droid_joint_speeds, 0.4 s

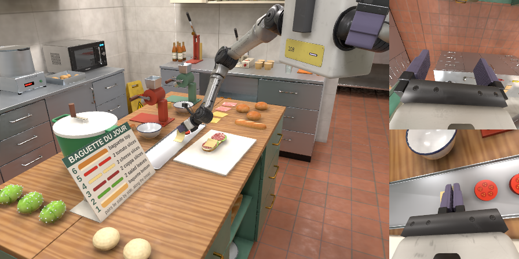R joints 24 58 -82 82 -15 -60 -47, 402 -533 63, 57 -57 -59, -72 -70 -2, 3. L joints 13 106 7 107 -66 96 -32, 374 503 664, 13 -9 -99, -78 -63 -5, 94. Torso joints 672. Base. Camera 815 902 732, -30 -86 -41, -94 33 -1

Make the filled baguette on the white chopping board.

[0.05, 0.29, -0.05, 0.81, 0.15, -0.53, -0.15, 1.00, 0.00, 0.00, 0.00, 0.00, 0.00, 0.00, 0.00, 0.00, -0.001, 0.000, 0.000, 0.000]
